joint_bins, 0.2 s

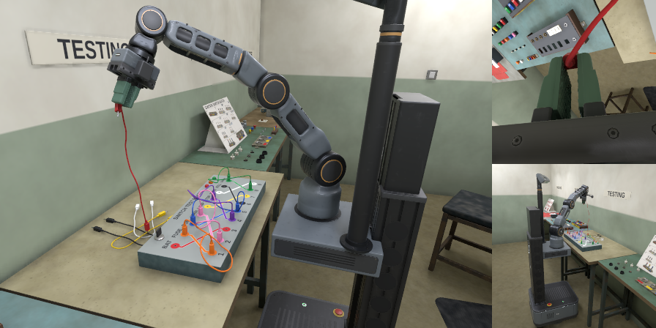R joints -34 33 37 17 86 58, 511 367 430, 18 46 -87, -32 -81 -50, 11. Torso joints 434. Base. Camera 35 958 532, 27 -90 -34, -96 -29 2

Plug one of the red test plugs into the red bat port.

112 138 129 109 115 123 0 128 128 128 128
